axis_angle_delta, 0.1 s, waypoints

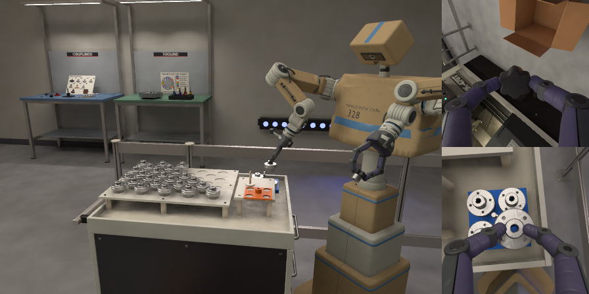R 341 -318 128, 34 -35 -87, -73 -68 -1, 20, tips 0 -19 145, 0 17 146. L 475 252 272, 70 -4 -71, -63 43 -65, 33, tips 0 25 145, 0 -25 146. Base. Camera 1347 832 623, -51 -82 -27, -85 53 0

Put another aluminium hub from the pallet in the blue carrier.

right position: -0.5 0.3 -4.6; rotation: 0.03 0.10 -0.99 2.5; gripper: 0.5; thumb: 0.0 2.2 -1.0; index: 0.0 -3.3 -1.7
left position: 0.0 -0.1 0.1; gripper: 1.8; thumb: 0.0 -2.3 -1.0; index: 0.0 3.4 -1.5
base: 0.0 -0.1 0.0
